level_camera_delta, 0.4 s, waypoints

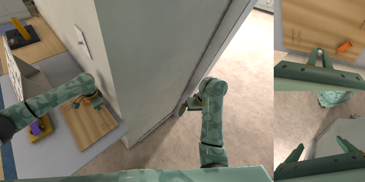R 279 570 275, 0 100 0, -100 0 -5, 110. L -216 603 332, 0 100 1, -64 0 77, 19. Base. Camera 660, 0 81 59, 100 0 0

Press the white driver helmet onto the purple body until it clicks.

R500500500 L432468479499481500490 B500500500
